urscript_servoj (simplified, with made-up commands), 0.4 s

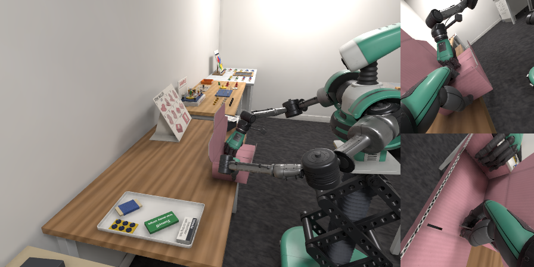R joints 58 32 -62 91 53 -67 -30, 549 -89 800, 20 -32 -92, 31 92 -25, 0, tips 15 36 124, 20 48 123, 5 47 123, -12 46 120, -27 48 109. L joints 69 44 -80 71 134 -62 -90, 517 127 809, -3 -32 -95, 5 95 -32, 4, tips 15 -39 123, 21 -58 124, 5 -59 124, -12 -60 121, -27 -86 109. Torso joints 242. Base. Camera 447 1092 1437, 21 -89 -40, -97 -24 1
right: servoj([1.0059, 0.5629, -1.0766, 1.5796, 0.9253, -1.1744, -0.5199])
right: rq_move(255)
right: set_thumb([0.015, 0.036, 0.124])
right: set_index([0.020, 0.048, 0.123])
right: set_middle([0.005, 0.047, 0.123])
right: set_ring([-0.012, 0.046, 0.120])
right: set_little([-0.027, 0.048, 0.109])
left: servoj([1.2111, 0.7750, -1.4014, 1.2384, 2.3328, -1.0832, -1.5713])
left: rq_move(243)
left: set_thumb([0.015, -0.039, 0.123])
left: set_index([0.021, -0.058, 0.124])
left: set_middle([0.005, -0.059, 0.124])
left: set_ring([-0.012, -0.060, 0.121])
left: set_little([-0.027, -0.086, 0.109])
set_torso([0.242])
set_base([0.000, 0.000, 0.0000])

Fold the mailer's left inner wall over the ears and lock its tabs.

right: servoj([1.0077, 0.5552, -1.0790, 1.5610, 0.9294, -1.1725, -0.5301])
right: set_thumb([0.015, 0.065, 0.110])
right: set_index([0.020, 0.036, 0.116])
right: set_middle([0.005, 0.039, 0.119])
left: servoj([1.2656, 0.6109, -1.4590, 0.9934, 2.3046, -1.2537, -1.4483])
left: rq_move(255)
left: set_thumb([0.018, -0.066, 0.111])
left: set_index([0.021, -0.044, 0.119])
left: set_middle([0.005, -0.051, 0.120])
left: set_ring([-0.012, -0.056, 0.120])
left: set_little([-0.028, -0.086, 0.109])
set_base([0.000, 0.000, 0.0003])
